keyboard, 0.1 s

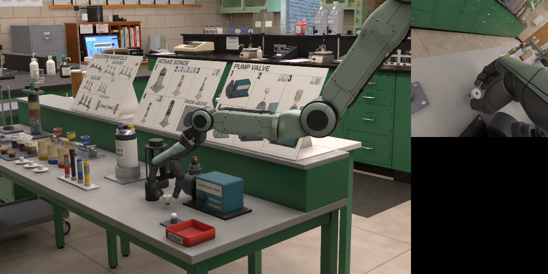R -130 526 1656, 0 100 0, -93 0 36, 36, tips 20 29 149, 31 83 150, 8 84 150, -13 49 78. Base. Camera 578, 0 21 98, 100 2 0

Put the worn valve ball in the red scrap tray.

> r18
